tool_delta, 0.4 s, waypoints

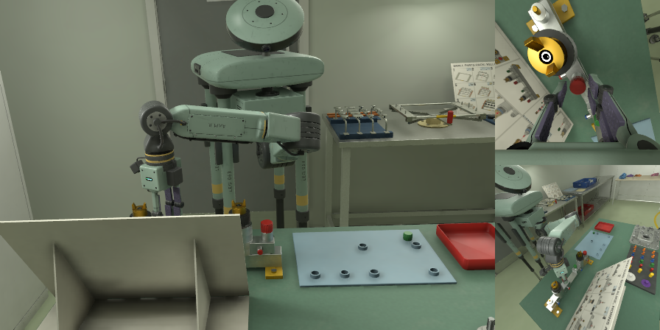R -207 448 937, 0 100 0, 50 0 87, 37. Base. Camera 1425, -2 32 95, 100 5 0

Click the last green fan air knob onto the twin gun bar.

R476519443 B500500500
